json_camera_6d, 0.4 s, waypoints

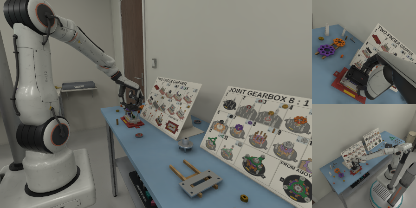R -156 8 1031, 1 96 27, 90 -13 42, 53, tips 21 30 177, 34 104 178, 9 104 178, -15 61 79, -31 59 72. Base. Camera 387, -1 -96 -26
{"arm": {"position": [-0.156, 0.008, 1.031], "rotation": [-0.438, -0.236, 0.867, 0.899, -0.128, 0.419], "gripper": 0.053, "thumb": [0.021, 0.030, 0.177], "index": [0.034, 0.104, 0.178], "middle": [0.009, 0.104, 0.178], "ring": [-0.015, 0.061, 0.079], "little": [-0.031, 0.059, 0.072]}, "base": [0.000, 0.000, 0.000]}

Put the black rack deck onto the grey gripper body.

{"arm": {"position": [-0.155, 0.015, 1.033], "rotation": [-0.438, -0.234, 0.868, 0.899, -0.116, 0.422], "gripper": 0.038, "thumb": [0.023, 0.045, 0.174], "index": [0.033, 0.097, 0.177], "middle": [0.009, 0.097, 0.176], "ring": [-0.015, 0.061, 0.079], "little": [-0.031, 0.059, 0.073]}, "base": [0.000, 0.000, 0.000]}
